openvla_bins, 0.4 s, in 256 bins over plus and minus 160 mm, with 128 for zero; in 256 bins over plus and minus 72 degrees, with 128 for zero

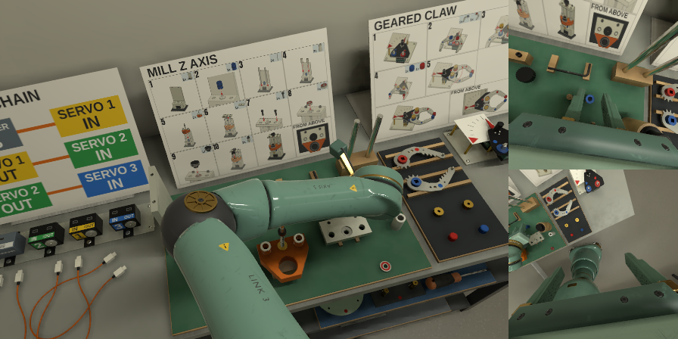R 518 -85 394, 7 58 81, 100 -6 -5, 110. L 177 39 765, -7 0 100, 97 -22 7, 31. Base. Camera 737, -7 -57 -82

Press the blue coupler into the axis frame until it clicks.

128 128 128 128 128 128 255 127 127 130 128 128 128 71 128 128 128
